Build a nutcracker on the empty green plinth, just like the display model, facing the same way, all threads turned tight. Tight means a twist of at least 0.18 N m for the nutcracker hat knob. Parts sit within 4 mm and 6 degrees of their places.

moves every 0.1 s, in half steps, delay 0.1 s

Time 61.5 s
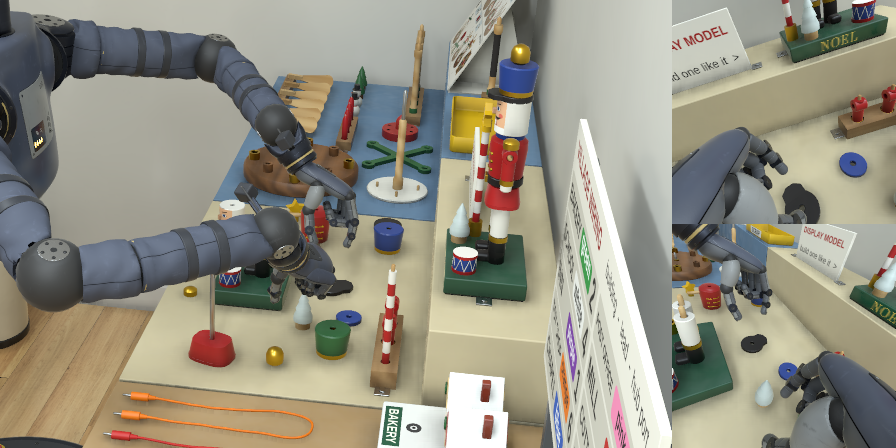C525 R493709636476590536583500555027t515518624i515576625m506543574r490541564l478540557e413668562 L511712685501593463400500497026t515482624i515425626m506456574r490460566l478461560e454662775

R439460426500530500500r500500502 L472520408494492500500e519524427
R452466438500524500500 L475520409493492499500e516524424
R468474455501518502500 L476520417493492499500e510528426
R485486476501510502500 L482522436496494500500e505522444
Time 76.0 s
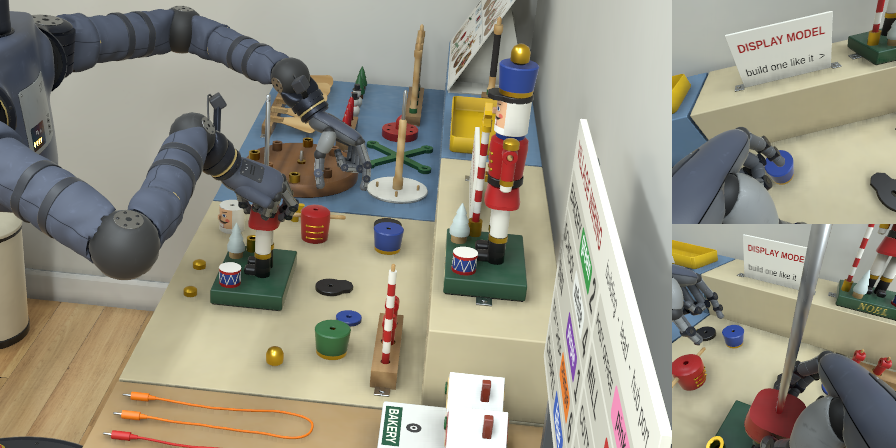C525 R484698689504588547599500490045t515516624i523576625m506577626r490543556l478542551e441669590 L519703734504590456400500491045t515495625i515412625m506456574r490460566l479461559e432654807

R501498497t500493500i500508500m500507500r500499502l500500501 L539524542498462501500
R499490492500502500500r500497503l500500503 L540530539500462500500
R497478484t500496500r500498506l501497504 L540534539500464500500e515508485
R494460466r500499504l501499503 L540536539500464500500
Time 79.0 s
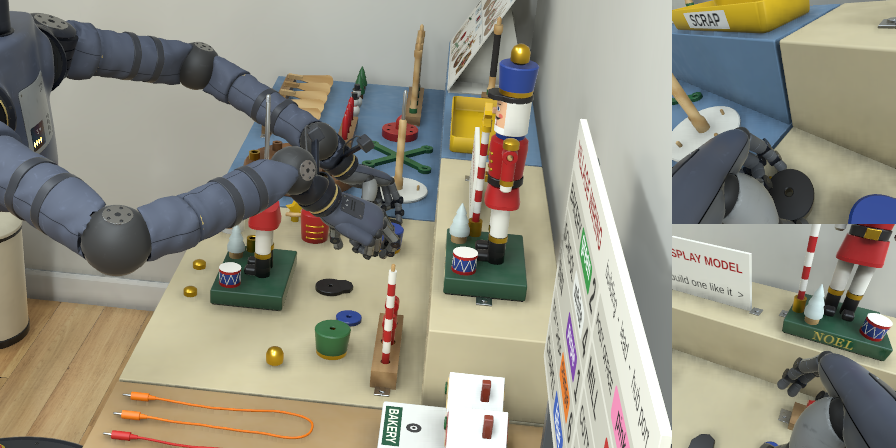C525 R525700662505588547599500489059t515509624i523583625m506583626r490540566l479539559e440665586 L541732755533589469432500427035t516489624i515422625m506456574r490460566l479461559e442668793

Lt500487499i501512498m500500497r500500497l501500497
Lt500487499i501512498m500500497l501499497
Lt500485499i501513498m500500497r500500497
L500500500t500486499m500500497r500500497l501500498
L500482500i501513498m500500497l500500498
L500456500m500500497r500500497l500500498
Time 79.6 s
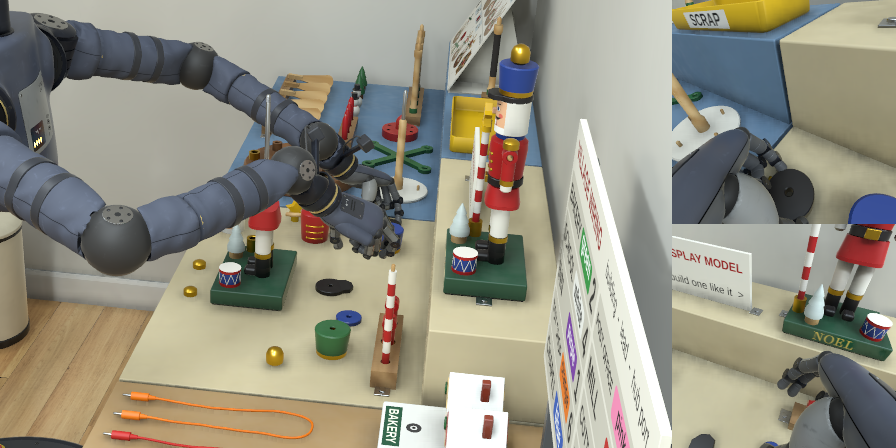C525 R525700662505588547599500489059t515509624i523583625m506583626r490540566l479539559e440665586 L541732755533589469432500427034t516488624i515423625m506456569r490460561l479461555e442668793

L499428498
L497408497m500500497r500499497l500499498
L492398490e496452517
L486396487m500500497l500499498
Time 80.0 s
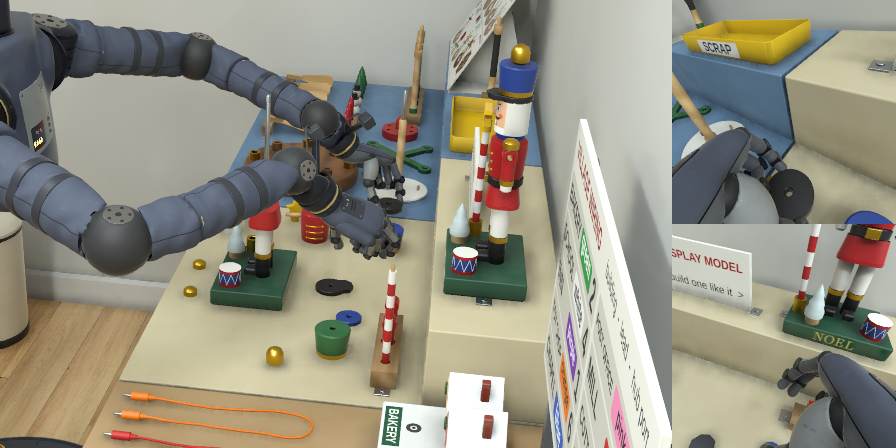C525 R525700662505588547599500489059t515509624i523583625m506583626r490540566l479539559e440665586 L541715755533589469432500426034t515488624i515423625m506456565r490459558l479460553e441660797

L479396481m500499498r499499498
L474400474
L466404466e500458504
L457410460r500498499l500499499
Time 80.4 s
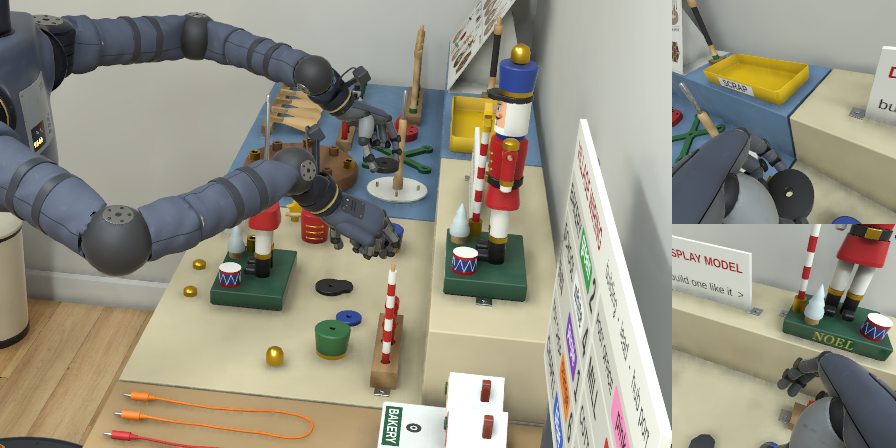C525 R525700662505588547599500489059t515509624i523583625m506583626r490540566l479539559e440665586 L536693750533589469432500426034t515488624i515423625m506455563r490458556l478459551e441651799

L449420452
L444428445
L439434439
L436438436500504500500e508466488
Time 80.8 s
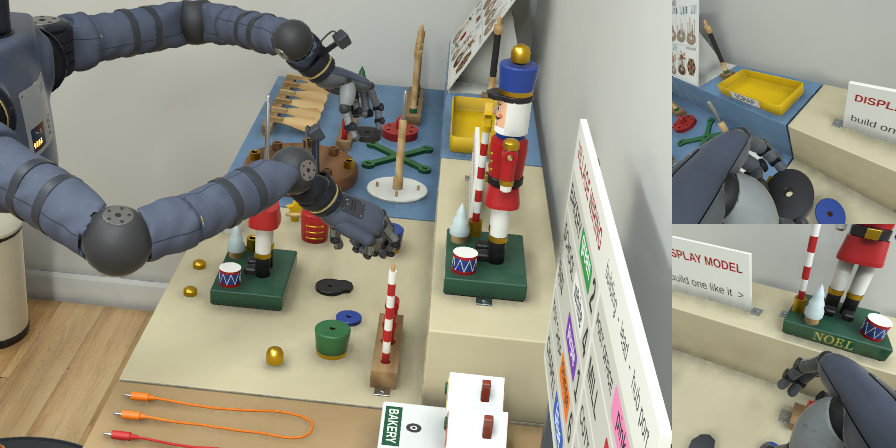C525 R525700662505588547599500489059t515509624i523583625m506583626r490540566l479539559e440665586 L524675739533589470432500426034t515488624i515423625m506455563r490457556l478458551e442645798

L438440435500508500500
L440438434499512503500
L442438433499514503500
L443438433500518500500
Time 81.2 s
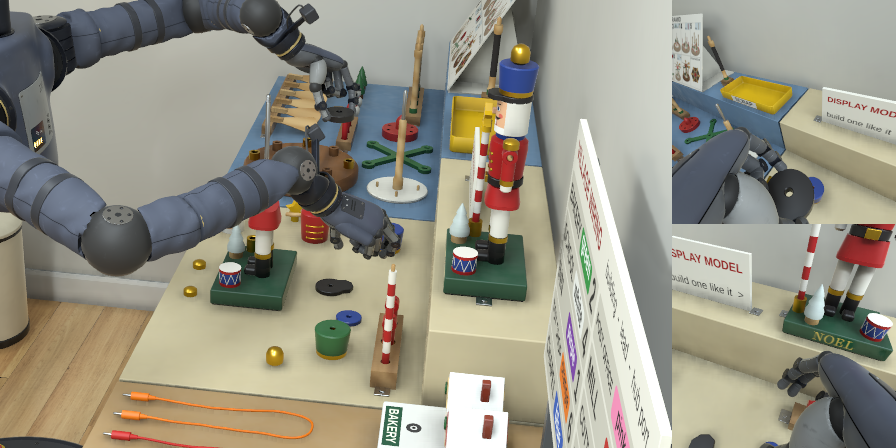C525 R525700662505588547599500489059t515509624i523583625m506583626r490540566l479539559e440665586 L510661725531589467428500431034t515488624i515423625m506455563r490457556l478458550e444637793

L445438432500522500500
L447438431501526502500e510458472
L449438430499528503500
L449440430498530501500
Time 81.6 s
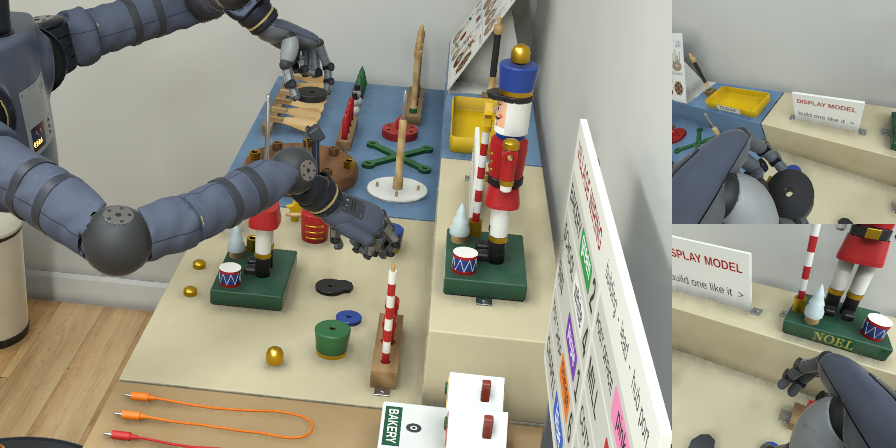C525 R525700662505588547599500489059t515509624i523583625m506583626r490540566l479539559e440665586 L498648710525589463417500445034t515488624i515423625m506455563r490457556l478458550e447629787

L448446428500534500500
L451458430500534500500
L462488445498528501500
L474514465498522501500
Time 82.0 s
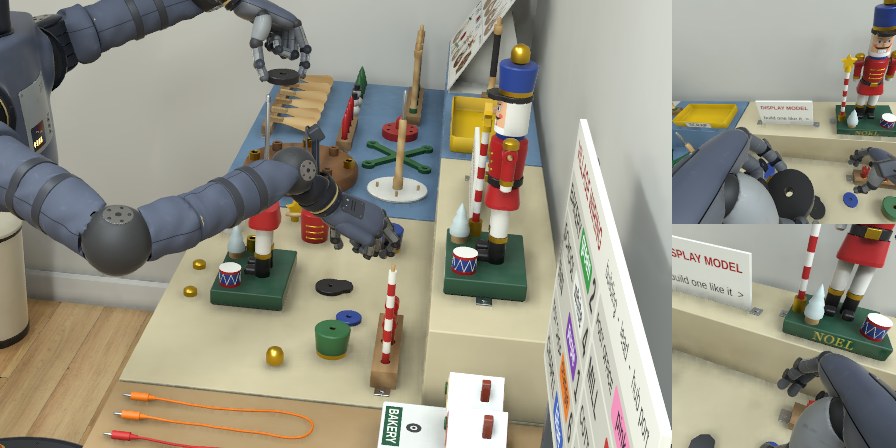C525 R525700662505588547599500489059t515509624i523583625m506583626r490540566l479539559e440665586 L487638694515589458406500466034t515488624i515423625m506455563r490457556l478458550e449625781

L489518485
L497508497500504500500
hold
hold
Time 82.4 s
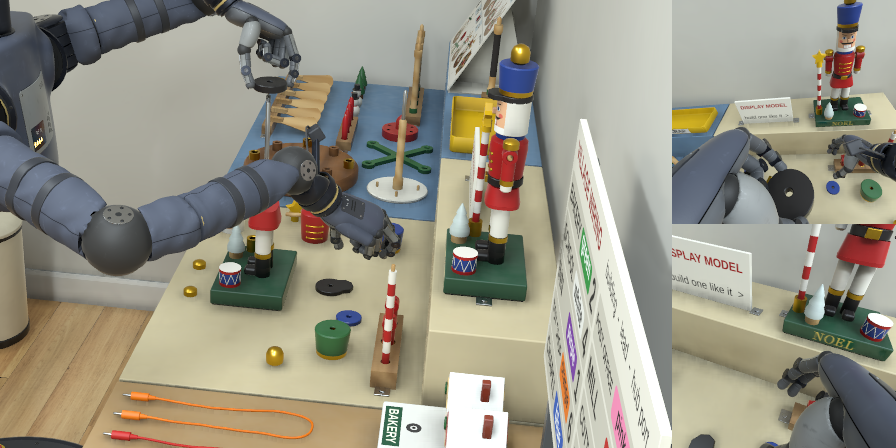C525 R525700663505588547599500489059t515509624i523583625m506583626r490540566l479539559e440665586 L485640691512589457404500474034t515488624i515423625m506455563r490457556l478458550e450627780

L500506500
L500516500
L500520500
L498524501
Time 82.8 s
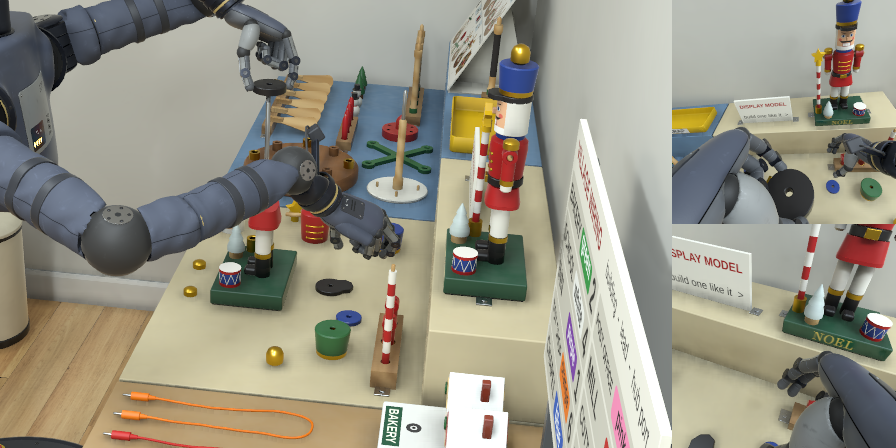C525 R525700662505588547599500489059t515509624i523583625m506583626r490540566l479539559e440665586 L484643691511589456404499473034t515488624i515423625m506455563r490457556l478458550e450628781

L497536499e499514509
L499550498e500520511
L500562500
L500572500
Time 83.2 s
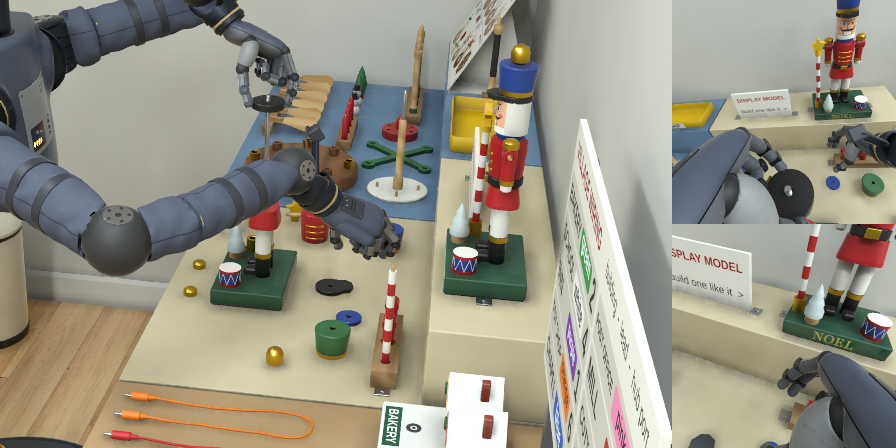C525 R525700662505588547599500489059t515509624i523583625m506583626r490540566l479539559e440665586 L484652690512589457404500473034t515488624i515423625m506455563r490457556l478458550e450633783

L500576500
L500574500
L500574500e499536509
L500574500e499534507
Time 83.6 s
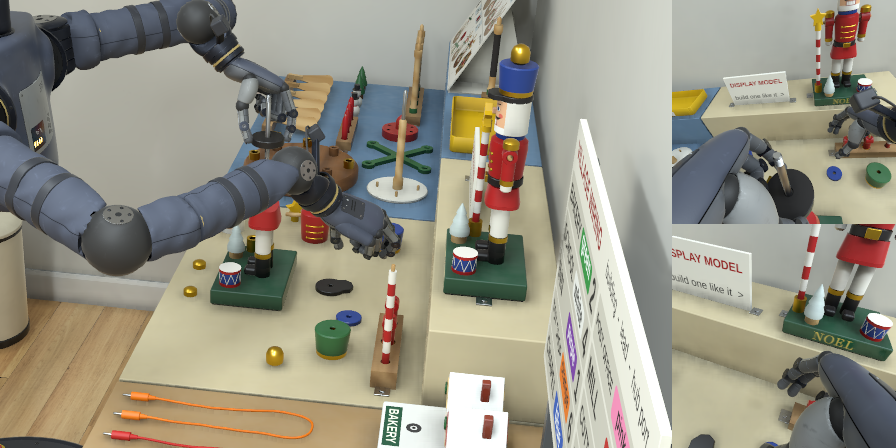C525 R525700662505588547599500489059t515509624i523583625m506583626r490540566l479539559e440665586 L484668690511589457404499473034t515488624i515423625m506455563r490457556l478458550e450642784

L498574501e499538507
Re500496500 L500572500e498542505
L500566500e498538505
L497560499e498534505
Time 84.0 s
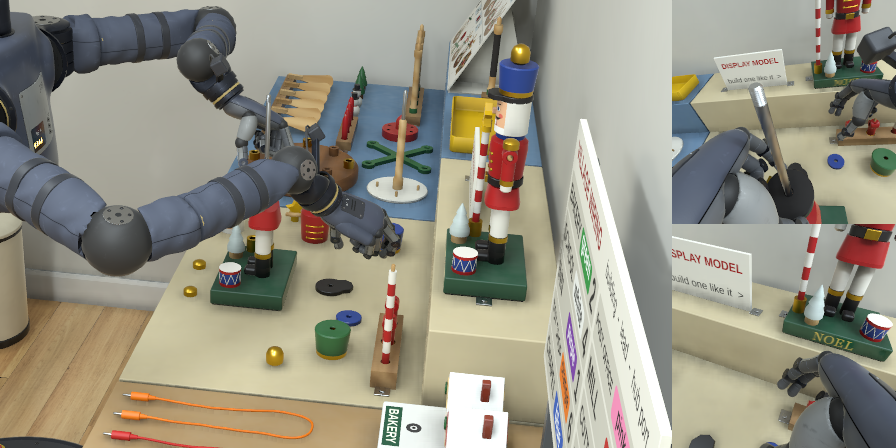C525 R525700662505588547599500489059t515509624i523583625m506583626r490540566l479539559e440665586 L484685690511589457404499474034t515488624i515423625m506455563r490457556l478458550e450651785

L499542498e499524503
R500500500 L500526500e499512503
L500512500
hold
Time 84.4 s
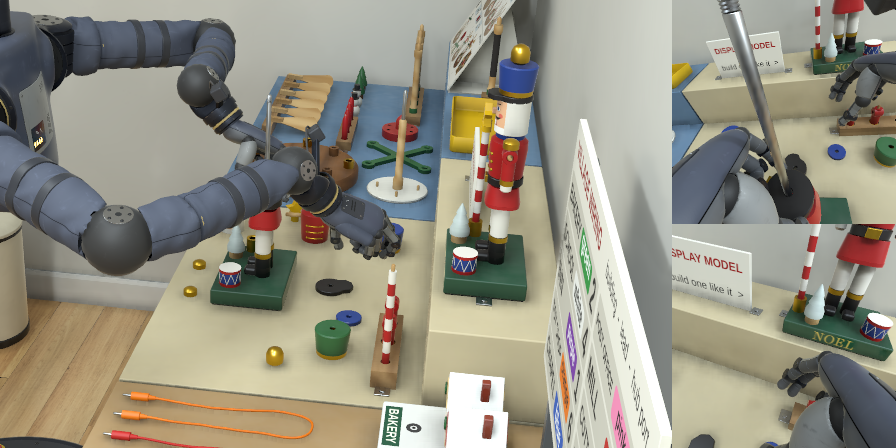C525 R525700662505588547599500489059t515509624i523583625m506583626r490540566l479539559e440665586 L484693690512589456404500474034t515488624i515423625m506455563r490457556l478458550e450654785

hold
hold
L500502500500498500500t501489499i501510499
Lt500496500i500503500
